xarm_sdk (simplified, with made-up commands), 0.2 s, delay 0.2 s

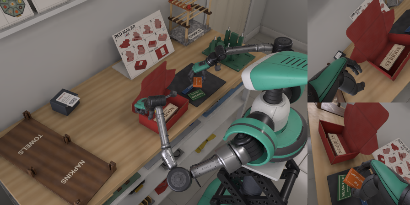R 474 -239 126, 0 -1 -100, 87 49 -1, 45, tips 15 15 124, 24 76 125, 6 74 126, -10 43 56, -22 42 51. L 528 193 201, 1 -1 -100, -92 40 -1, 28, tips 15 -25 124, 24 -69 125, 7 -68 125, -10 -40 66, -21 -39 60. Base. Camera -58 1030 1330, 38 -59 -71, -84 -55 0
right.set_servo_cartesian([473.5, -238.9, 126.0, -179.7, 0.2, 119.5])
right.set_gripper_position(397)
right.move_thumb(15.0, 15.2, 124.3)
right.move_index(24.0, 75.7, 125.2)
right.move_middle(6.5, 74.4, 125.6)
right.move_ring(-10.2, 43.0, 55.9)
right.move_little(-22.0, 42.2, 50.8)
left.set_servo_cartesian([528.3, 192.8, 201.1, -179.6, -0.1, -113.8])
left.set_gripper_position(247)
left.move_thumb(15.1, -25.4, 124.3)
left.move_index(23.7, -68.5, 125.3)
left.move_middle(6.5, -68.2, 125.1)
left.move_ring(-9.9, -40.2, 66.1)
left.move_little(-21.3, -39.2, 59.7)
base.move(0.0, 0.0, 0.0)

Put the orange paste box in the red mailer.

right.set_servo_cartesian([489.4, -164.8, 125.9, -180.3, 0.1, 101.3])
right.set_gripper_position(265)
right.move_thumb(15.4, 35.0, 120.4)
right.move_index(22.6, 68.4, 123.5)
right.move_middle(6.0, 62.0, 122.2)
right.move_ring(-10.3, 43.6, 55.6)
right.move_little(-21.7, 42.3, 50.5)
left.set_servo_cartesian([528.5, 193.0, 200.9, -179.6, -0.2, -113.8])
left.set_gripper_position(250)
left.move_thumb(15.0, -25.2, 124.3)
left.move_index(23.7, -68.8, 125.3)
left.move_middle(6.8, -68.3, 125.4)
left.move_ring(-10.0, -40.5, 66.3)
left.move_little(-20.6, -38.8, 59.8)
base.move(-0.1, 0.0, 0.0)
